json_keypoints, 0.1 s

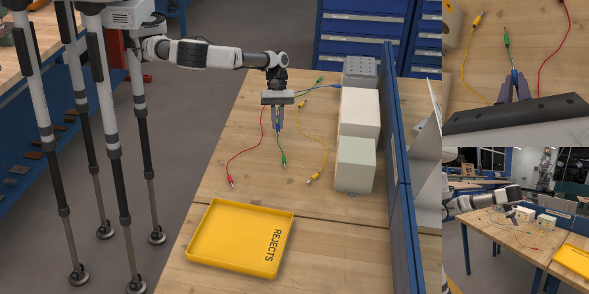R 727 -134 65, 12 -56 -82, -98 -22 1, 12. Base. Camera 845 -1646 971, -17 82 -55, 98 20 -1
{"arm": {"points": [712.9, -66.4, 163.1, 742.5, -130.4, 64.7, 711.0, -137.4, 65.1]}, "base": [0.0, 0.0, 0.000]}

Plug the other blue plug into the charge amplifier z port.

{"arm": {"points": [714.3, -30.6, 164.7, 756.4, -85.4, 66.1, 739.0, -95.3, 66.2]}}
